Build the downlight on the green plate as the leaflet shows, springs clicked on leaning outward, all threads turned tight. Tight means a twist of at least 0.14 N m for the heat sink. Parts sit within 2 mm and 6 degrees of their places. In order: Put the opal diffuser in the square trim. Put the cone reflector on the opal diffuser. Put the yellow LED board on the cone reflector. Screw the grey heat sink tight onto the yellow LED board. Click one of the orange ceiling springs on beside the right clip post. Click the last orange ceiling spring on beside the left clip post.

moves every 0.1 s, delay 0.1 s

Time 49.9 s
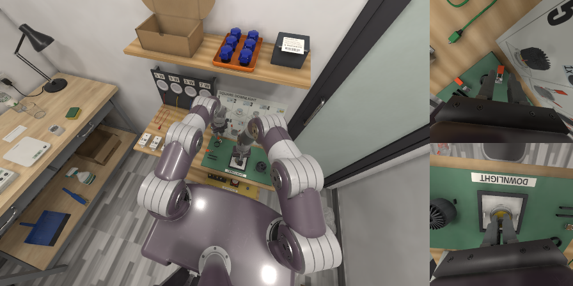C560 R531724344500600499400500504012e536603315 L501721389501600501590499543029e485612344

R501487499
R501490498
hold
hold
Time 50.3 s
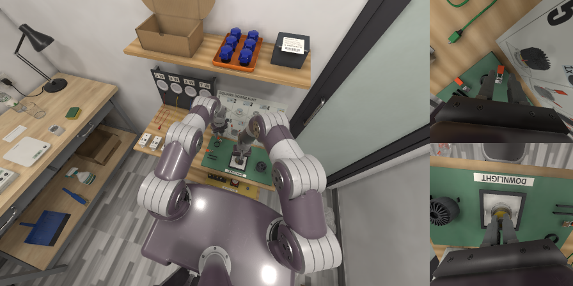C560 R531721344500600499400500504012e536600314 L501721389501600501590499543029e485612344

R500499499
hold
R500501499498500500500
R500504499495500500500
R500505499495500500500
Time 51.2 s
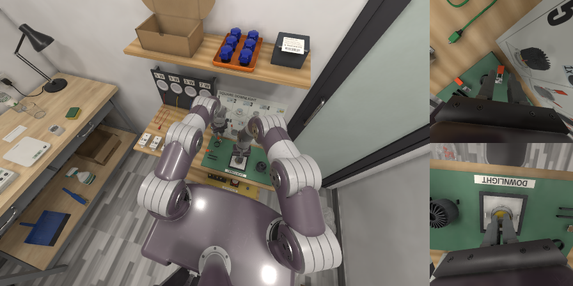C560 R531724343500600491400500504012e536604315 L501721389501600501590499543029e485612344

hold
R500500499
hold
hold
R500500499500500500512
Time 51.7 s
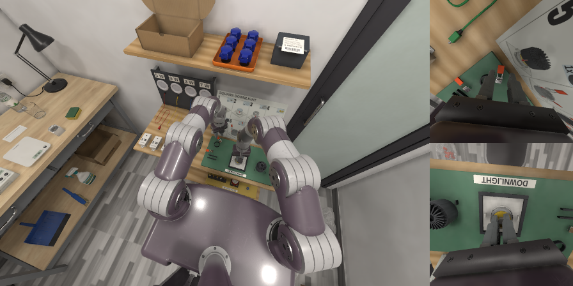C560 R531725344500600490400500504012e536606316 L501721389501600501590499543029e485612344

hold
hold
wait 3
R501491499500495500500
R502482500501486501540
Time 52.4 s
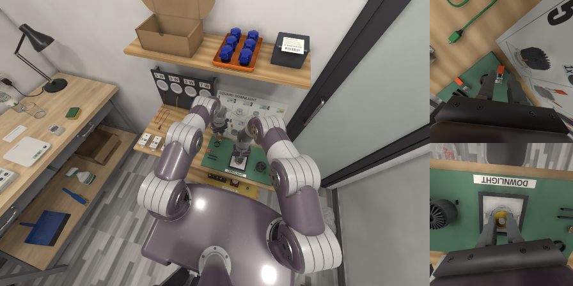C560 R531725343500600490400501504024e536606316 L501721389501600501590499543029e485612344

R508478498501472502540
R516478495501459503538
R521485493501452504500
R523493492501450503500
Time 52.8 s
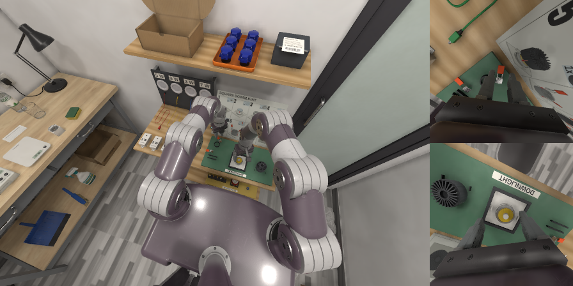C560 R535716343500600492407498464076e539597314 L502721389501600501590499543029e485612344

R522497492501450502500
R522499492501449502500
R521499491501450502500
R521499491502450502500
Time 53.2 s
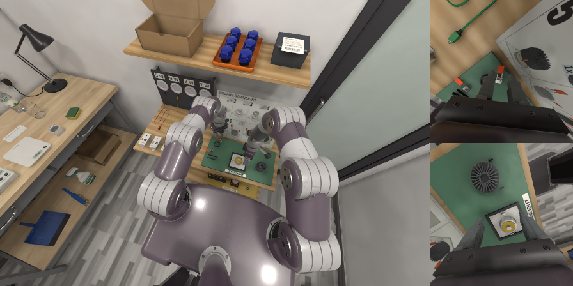C560 R544715340500600494458495409076e545594313 L501721389501600501590499543029e485612344

R522499491502450502500
R523499491501450501500
R525498491501450500500
R526499491501453500500
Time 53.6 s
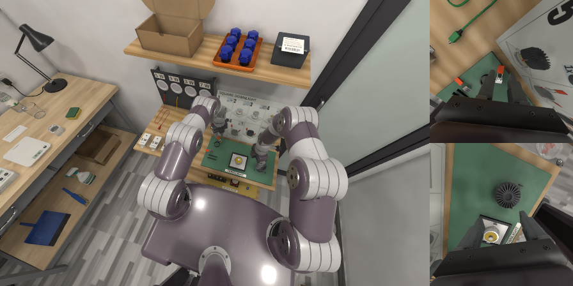C560 R554715336500600497533497406076e552592312 L501721389501600501590499543029e485612344

R522499491501465500500
R516499493501478500500
R509499496501489500500
R503499498500496500500
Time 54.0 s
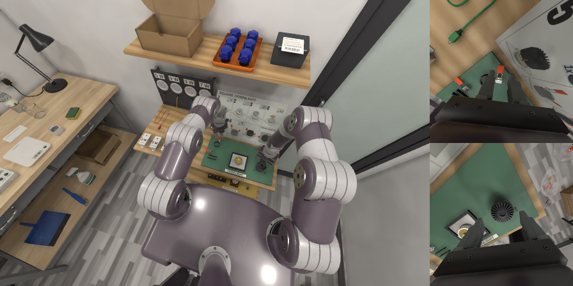C560 R563715333500600499577499436076e559590310 L501721389501600501590499543029e484612344

hold
hold
hold
hold
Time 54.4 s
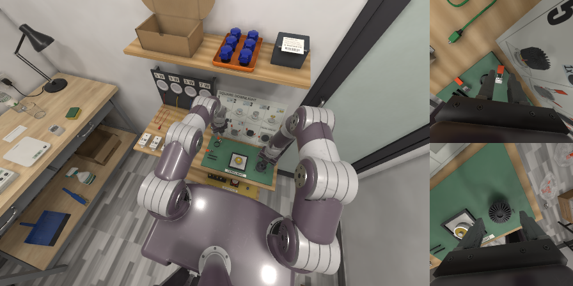C560 R564714333500600499579499439076e560590310 L501721389501600501590499543029e485612344

R499507500501498500500
R498516500501495500500
R498523500500495500500
R499525500500495500500
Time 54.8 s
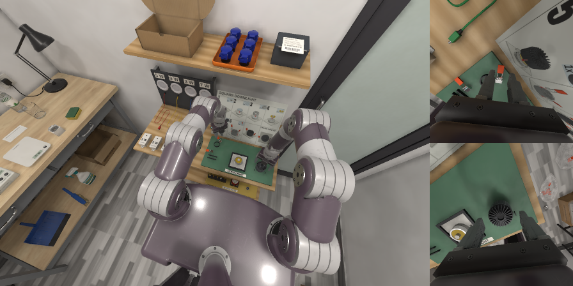C560 R564719333500600499582499443076e560594311 L501721389501600501590499543029e485612344

R500519499501497500500
R500512499
hold
R499501499
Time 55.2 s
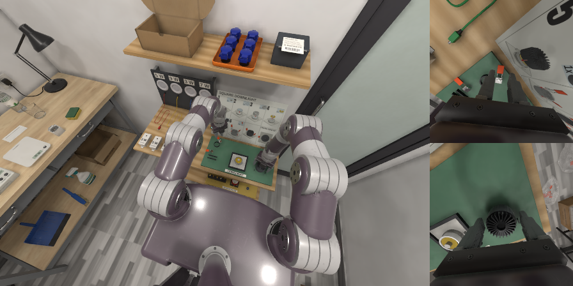C560 R564727333500600499584500446076e560602313 L501721389501600501590499543029e485612344

hold
R500499499500500500477
hold
hold
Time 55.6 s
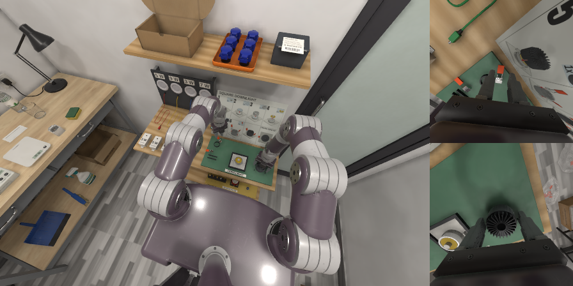C560 R564727333500600499584500446059e560602313 L501721389501600501590499543029e485612344

hold
hold
R500499499500500500492
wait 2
R500487499500499500500
R498475500500497500500
R487467503500491500500
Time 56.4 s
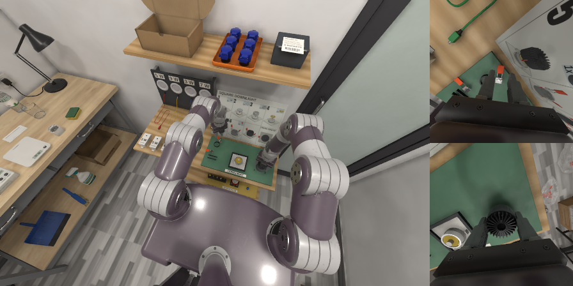C560 R564724333500600500585500447059e560600313 L501721389501600501590499543029e484612343

R473466506500485500500
R459478510500481500500
R450492514499479500500
R447499516499479500500
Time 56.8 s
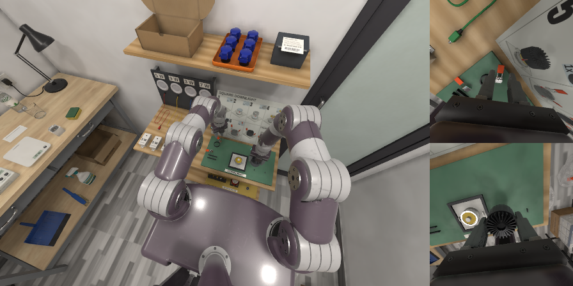C560 R550713337501600500595499468059e551590311 L501721389501600501590499543029e485612344

R450502515500481501500
R463508510501487501500
R478512505501492501500
R491508501
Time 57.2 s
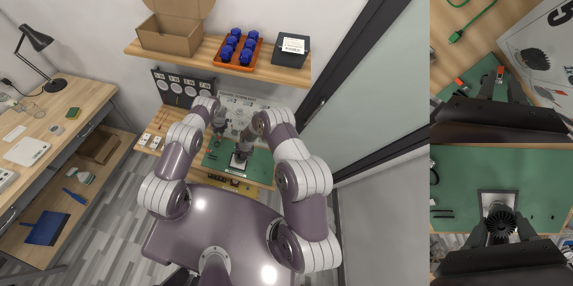C560 R532715343501600500600499492059e537594312 L502721389501600501590499543029e485612343

hold
hold
hold
R500500499
R500502499
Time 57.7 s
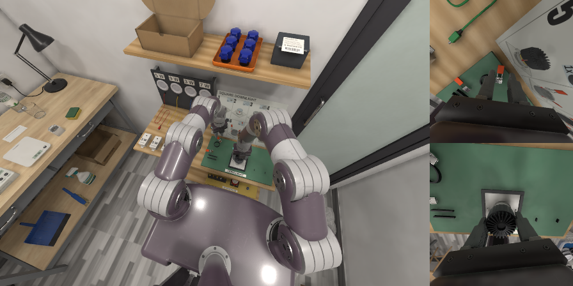C560 R531717343500600500600500493059e536596313 L501721389501600501590499543029e485612344

R501503499
R502504499500500501500
R501505499
R501505500
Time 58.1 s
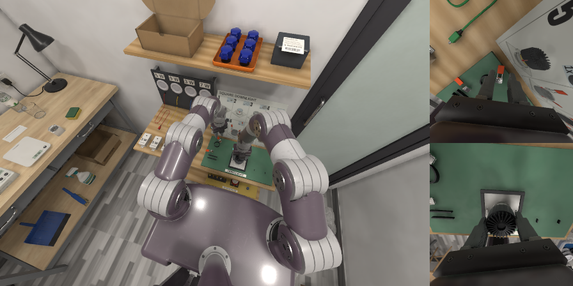C560 R531719343500600499600500493059e536598313 L501721389501600501590499543029e485612344

R500504499
R500504499
R500504499
R500504499
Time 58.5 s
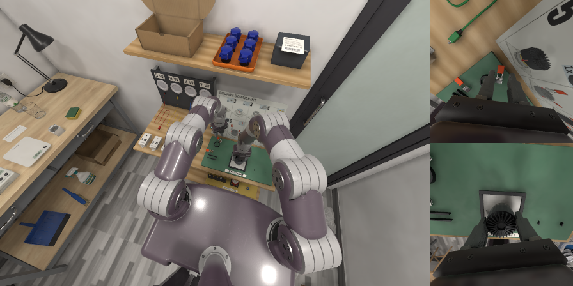C560 R531721343500600499600500493059e536600314 L501721389501600501590499543029e485612344

R500505499
R501505499
R501504499
R500504498
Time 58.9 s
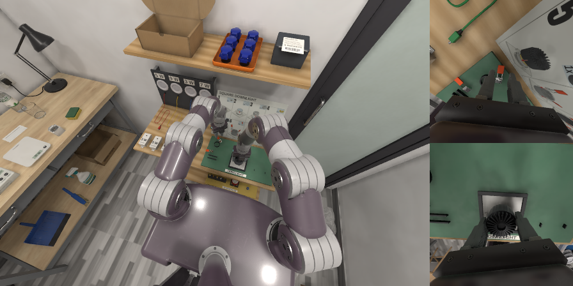C560 R531724344500600499600500493059e536602314 L501721389501600501590499543029e485612344

R500504499
hold
R500500499
hold
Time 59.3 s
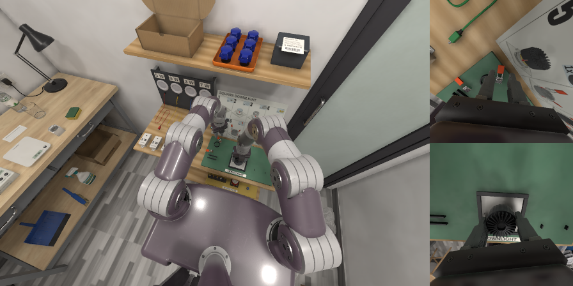C560 R531725344500600499600500493059e536604315 L501721389501600501590499543029e485612344

hold
R500500499500523500500
R500500499500546500500
R500500499500554501500
